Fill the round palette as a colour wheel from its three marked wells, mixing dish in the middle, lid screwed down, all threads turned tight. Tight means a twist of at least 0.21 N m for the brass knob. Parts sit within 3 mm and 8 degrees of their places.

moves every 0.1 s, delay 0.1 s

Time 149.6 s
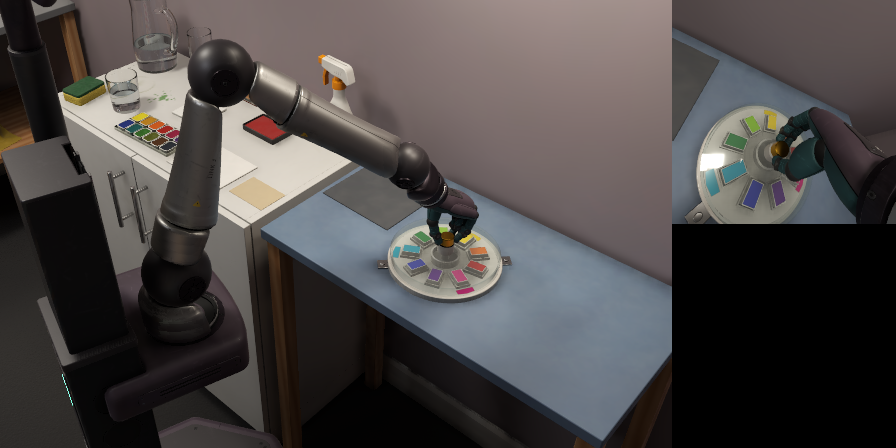C538 R549731532499600501594501534020t515529624i524565625m506564625r490543556l478542551e451630510

R500499500499544499500
R500498500498544499500t501510498i499496499m500495498
R500498500498521499500t500504499i500498499m500498499
R500498500499491499500t500499500i500501500m500501500
R500499499500469500500t501497500i500503500m500503500e518478447
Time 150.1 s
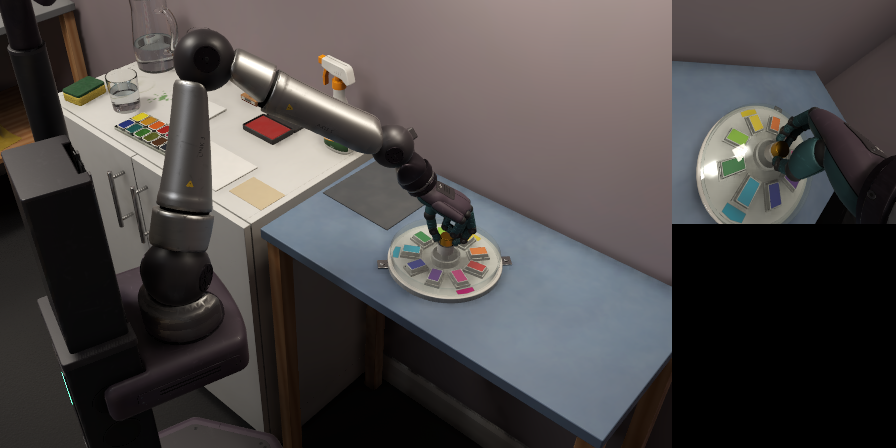C538 R549731533499600500600501494022t515528624i524565625m506564625r490543556l478542551e444637529

R500498499500461500500t501495500i500505500m500505500
R499498500500460499500t500494500i500506500m500507500r500499502l500499501
R499497500500459499500t500496500i500504500m500505500r500498506l501498505
R500497499500455499500r500498504l500498504
R500496500501450499500r500498507l501499506
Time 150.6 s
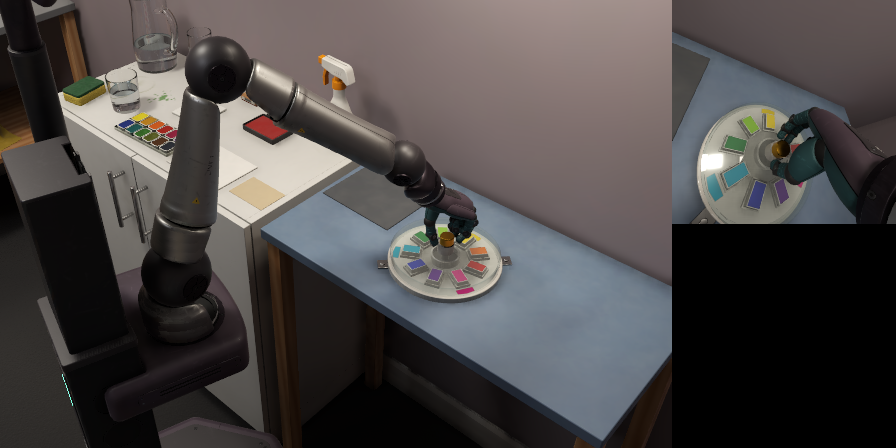C538 R549731532499600499587501549035t515522624i524572625m506572625r490541560l478540554e454630506

R500497500501444499500e535508475
R500498500502437499500r500499505l501500504
R500499500502431500500l500500502
R500500499502428501500
R499500498501427501500
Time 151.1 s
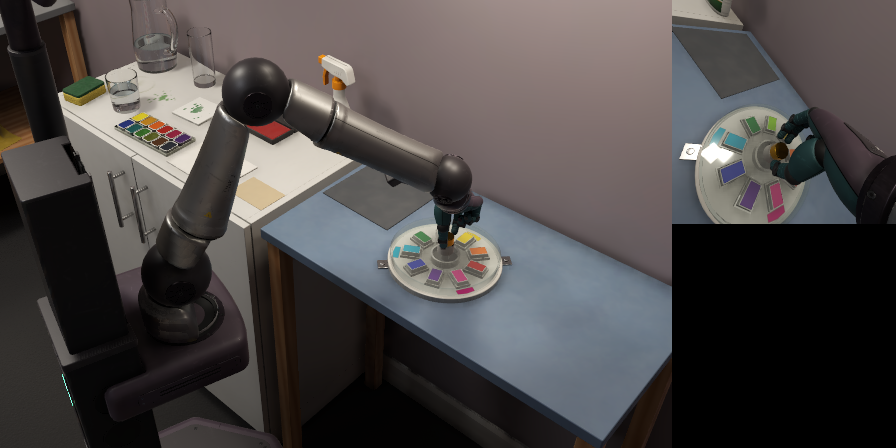C538 R549730533501600499516500599035t515522624i524572625m506572625r490540566l479539559e471636497

R499500498501427501500e554538503
R499501498500427501500
R499501498499427501500
R498501498499431501500
R498501498499438501500
